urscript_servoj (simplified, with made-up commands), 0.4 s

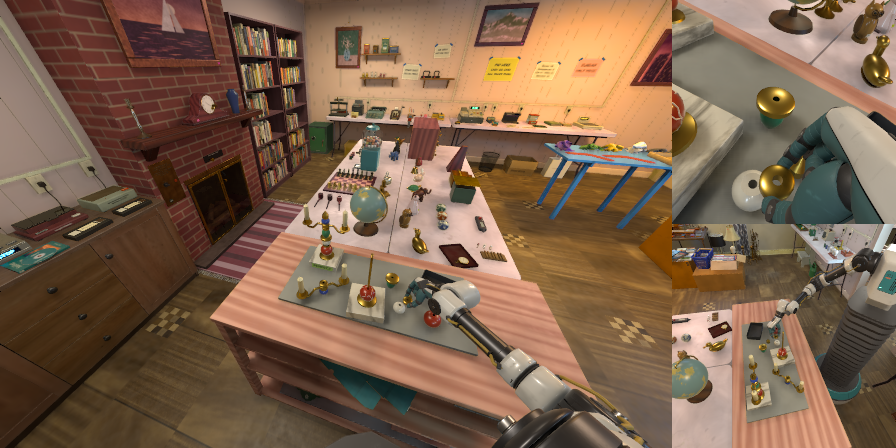R joints -9 47 90 48 -39 34, 438 -472 860, 18 36 -91, 90 -44 0, 15, tips 15 25 124, 15 65 125, 7 45 63, -10 43 56, -22 42 51. Torso joints 436. Base. Camera 72 -40 1556, 75 -31 -58, -38 -93 0
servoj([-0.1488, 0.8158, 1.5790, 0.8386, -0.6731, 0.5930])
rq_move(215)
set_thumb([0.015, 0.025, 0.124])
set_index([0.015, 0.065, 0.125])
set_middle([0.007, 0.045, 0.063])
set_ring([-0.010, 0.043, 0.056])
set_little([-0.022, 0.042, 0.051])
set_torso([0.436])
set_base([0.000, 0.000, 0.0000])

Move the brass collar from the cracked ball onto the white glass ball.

servoj([-0.0918, 0.7108, 1.5422, 0.7626, -0.7033, 0.5561])
rq_move(254)
set_thumb([0.015, 0.035, 0.122])
set_index([0.016, 0.056, 0.123])
set_little([-0.021, 0.041, 0.051])
set_base([0.000, 0.000, -0.0002])
